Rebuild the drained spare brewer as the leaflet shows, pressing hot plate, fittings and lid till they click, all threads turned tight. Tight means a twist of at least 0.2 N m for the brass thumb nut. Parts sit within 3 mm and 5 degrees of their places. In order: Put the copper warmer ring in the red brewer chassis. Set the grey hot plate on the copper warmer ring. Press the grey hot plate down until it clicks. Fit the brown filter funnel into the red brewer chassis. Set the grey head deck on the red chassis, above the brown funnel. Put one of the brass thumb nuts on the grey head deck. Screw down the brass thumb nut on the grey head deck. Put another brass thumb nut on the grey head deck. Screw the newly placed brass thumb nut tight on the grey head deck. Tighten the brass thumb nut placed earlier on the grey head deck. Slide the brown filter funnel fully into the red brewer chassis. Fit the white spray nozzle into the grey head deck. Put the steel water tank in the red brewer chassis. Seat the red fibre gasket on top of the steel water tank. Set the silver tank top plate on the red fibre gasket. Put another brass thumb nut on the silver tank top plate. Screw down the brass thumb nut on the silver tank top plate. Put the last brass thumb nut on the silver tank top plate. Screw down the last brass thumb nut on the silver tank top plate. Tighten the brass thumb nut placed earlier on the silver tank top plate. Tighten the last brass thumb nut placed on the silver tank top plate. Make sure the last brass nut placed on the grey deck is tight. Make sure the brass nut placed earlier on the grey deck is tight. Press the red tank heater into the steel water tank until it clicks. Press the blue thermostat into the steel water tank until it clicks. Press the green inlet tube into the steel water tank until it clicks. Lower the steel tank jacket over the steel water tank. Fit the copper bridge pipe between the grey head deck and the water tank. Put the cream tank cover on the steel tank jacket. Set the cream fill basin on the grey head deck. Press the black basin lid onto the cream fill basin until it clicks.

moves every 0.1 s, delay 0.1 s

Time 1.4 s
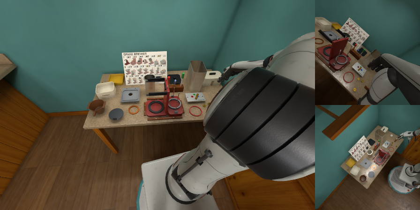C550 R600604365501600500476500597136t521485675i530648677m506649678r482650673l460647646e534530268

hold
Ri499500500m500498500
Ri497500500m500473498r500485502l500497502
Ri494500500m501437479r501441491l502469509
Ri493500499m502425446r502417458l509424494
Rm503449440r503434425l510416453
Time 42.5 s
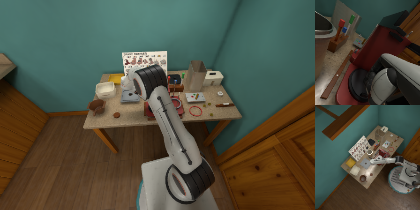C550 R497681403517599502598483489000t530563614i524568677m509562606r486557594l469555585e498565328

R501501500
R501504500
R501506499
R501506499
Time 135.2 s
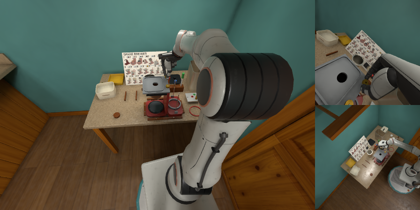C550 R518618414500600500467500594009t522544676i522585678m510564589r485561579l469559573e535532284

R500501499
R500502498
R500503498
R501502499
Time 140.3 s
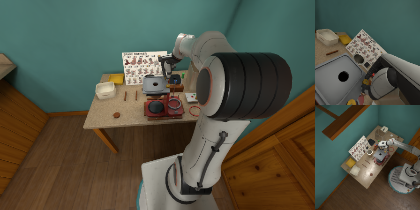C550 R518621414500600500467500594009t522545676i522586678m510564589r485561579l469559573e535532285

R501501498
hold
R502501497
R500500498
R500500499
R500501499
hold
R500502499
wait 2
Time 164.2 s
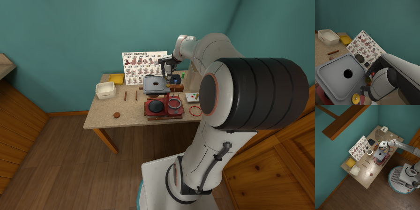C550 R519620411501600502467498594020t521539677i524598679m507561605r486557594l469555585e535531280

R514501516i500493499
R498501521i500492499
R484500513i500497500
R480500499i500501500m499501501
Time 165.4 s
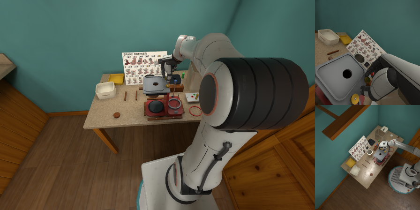C550 R519620411501600502467498594020t522539677i526598679m505562605r486557594l469555585e535531280

R513500516i499492499m499500500
R497500521i499492499
R484500513i500496499
R480499500i501499500m499501501
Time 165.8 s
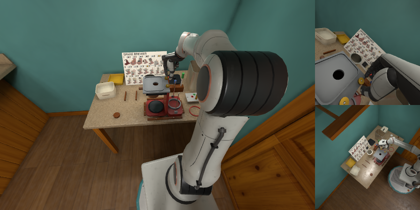C550 R521620418501600501467500594017t521539677i526594678m504561604r486557594l469555585e535532287

R479498492t501500500i501500500
R479500489t504503500i501501500m499501501
R490500482t505504500m499501501
R505499475t501502500
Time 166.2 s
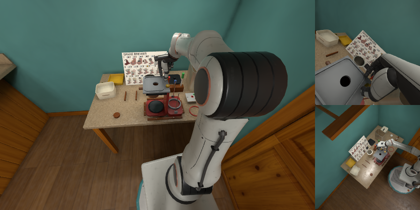C550 R513620415501600501467499594020t521538677i528597679m504561605r486557594l469555585e534532285

R515499482i500493499
R521501496t499499500i499488498
R523502505i498487498
R523500508i499494499m499501501
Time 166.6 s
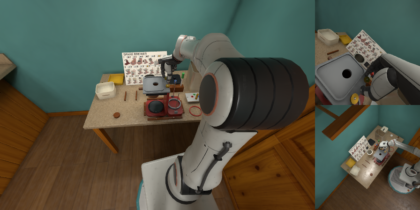C550 R519620411501600502467498594019t522539677i528598679m503561604r486557594l469555585e535531280

R514500507i498492499
R501500506i498491499
R490500503i498491499
R487499500i499495499
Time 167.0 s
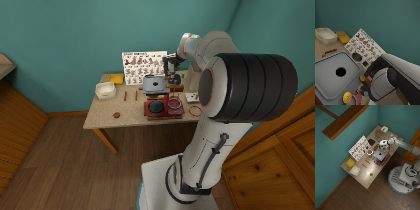C550 R522620414501600501467499594018t521539677i528596679m502560603r486557594l469555585e535531283

R491499498i501498500m499501502
hold
Ri501499500
hold
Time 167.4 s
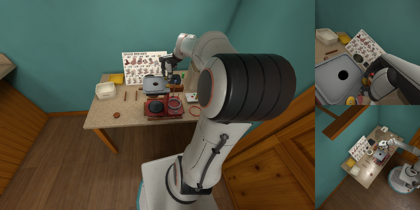C550 R519620414501600501467499594018t521539677i530596679m502560604r486557594l469555585e535531283

hold
R504499501m500501501r499500500
R508499503
R507499510l501500500
R502499514
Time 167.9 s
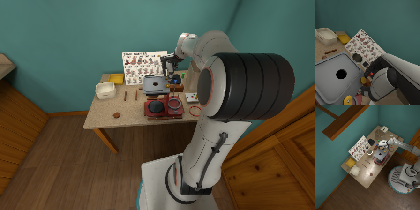C550 R521620414501600501467499594018t521539677i530596679m502560604r485557594l469555585e535531284

R492499508
R483499497
R478499491
R479500489t504503499
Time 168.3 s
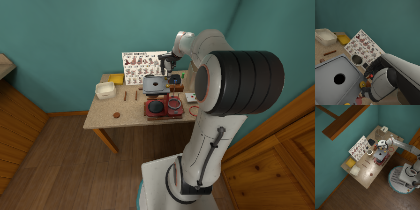C550 R517620417501600501467499594021t518536677i530596679m502560604r485558594l470556585e534532287

R491501480t504504499
R506500472
R516500480i499493498m500501501
R521502495i498486497
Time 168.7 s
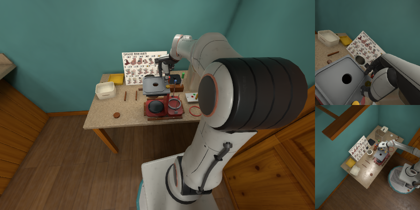C550 R515619410501600503467498594022t522539676i530605680m502561605r485558594l470556585e534531280

R523503505t499500500i497487497
R522499509i497492499
R512500518
R498502524499500500500i497489498r501500500
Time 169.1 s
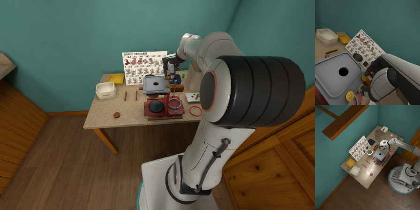C550 R524620413501600502467499594019t521539676i529598679m502560604r485557594l470556585e535531281

R484501515i498494499
R479499500i500498500m500501501
R478498492i501499500m499501501
R479500489t504502501i501498500
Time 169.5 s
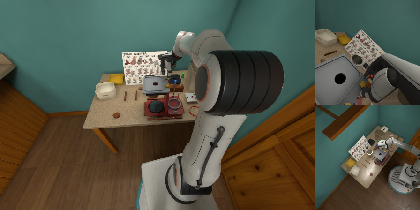C550 R517620417501600501466500594020t518536676i529596679m502560603r486558594l470555585e534532288

R491501480t505503501r499500500
R506499472t502501500m500501501
R516499479i499492498m500501501
R522502494t499500499i498486497
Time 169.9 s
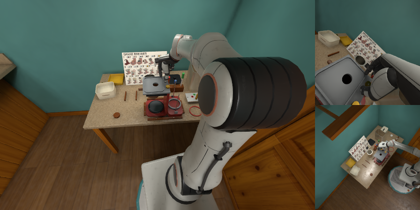C550 R515619409500600503467498594022t522539677i530605680m501560604r485558594l470555585e534531280

R524503505t499500500i497487498
R522500510i498493499
R512501518i497491498
R497502524i497489498
